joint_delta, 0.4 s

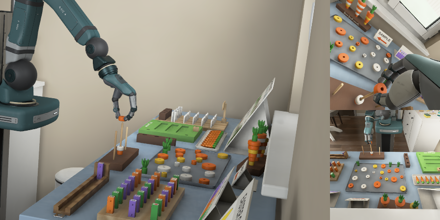R joints 15 0 132 12 0, 489 -102 156, 0 0 -100, 96 -27 0, 20, tips 15 29 124, 24 64 125, 6 65 125. Torso joints 487. Base. Camera 1016 -1806 515, -22 96 -18, 97 24 10

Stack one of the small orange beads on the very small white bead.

R500509506485500485t500512497i499494498m500495498 B500500500
